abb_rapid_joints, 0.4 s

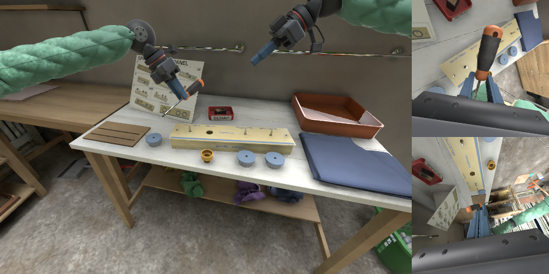R joints 117 52 -93 109 136 -63 -35, 692 -99 334, 0 71 -71, -100 1 0, 0. L joints 103 53 -86 111 118 -73 15, 703 134 213, 0 -53 -85, -70 -61 38, 26. Torso joints 444. Base. Camera 149 7 439, 81 6 -59, 8 -100 0
T_ROB_R: MoveAbsJ [116.8,51.7,-93.3,108.6,135.6,-62.7,-34.8], vmax, fine, tool0;
T_ROB_R: g_MoveTo 0.2;
T_ROB_L: MoveAbsJ [102.9,52.6,-85.7,111.3,118.4,-72.9,14.8], vmax, fine, tool0;
T_ROB_L: g_MoveTo 26.4;
Set_torso [443.8];
Set_base [0.0,0.0,0.0];

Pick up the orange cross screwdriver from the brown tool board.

T_ROB_R: MoveAbsJ [116.8,51.7,-93.3,108.6,135.5,-62.7,-34.9], vmax, fine, tool0;
T_ROB_R: g_MoveTo 5.2;
T_ROB_L: MoveAbsJ [97.5,47.4,-79.2,112.3,117.4,-65.3,-12.0], vmax, fine, tool0;
T_ROB_L: g_MoveTo 0.0;
Set_base [0.0,-0.1,0.0];
